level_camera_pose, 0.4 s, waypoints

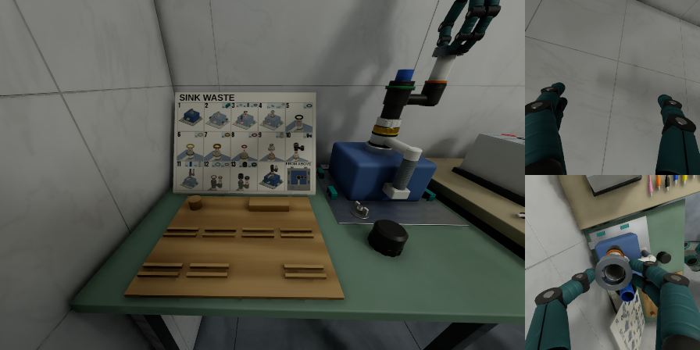R 421 -67 480, 0 100 1, -25 1 -97, 45, tips 0 -31 145, 12 30 147, -12 32 146. L -145 -617 117, -77 10 63, 20 97 10, 126, tips 0 75 145, 12 -74 147, -12 -74 147. Base. Head -27 29. Camera 284, 0 48 88, 100 0 0
R605483370500600501475501403045t500500500i500500500m500500500 L464346279423510563520597510126t500500500i500500500m500500500 B500500500 E500500

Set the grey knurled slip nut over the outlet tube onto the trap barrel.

R605486370500600501475501403031t500514496i500489498m500488497
